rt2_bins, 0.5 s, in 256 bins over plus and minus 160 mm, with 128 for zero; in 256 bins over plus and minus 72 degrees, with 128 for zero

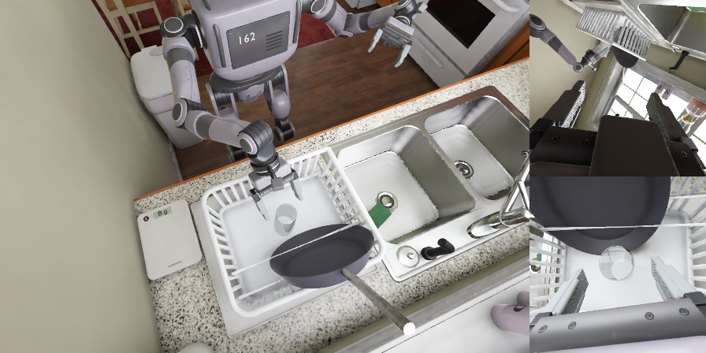R 687 -181 1075, 56 7 -83, 12 -99 -1, 94. L 369 363 1106, 60 -79 -16, 75 62 -23, 94. Camera 858 -297 1711, -38 16 -91, 42 91 -2

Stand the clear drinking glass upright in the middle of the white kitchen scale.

0 148 131 89 128 128 128 0 128 128 128 128 128 128 0
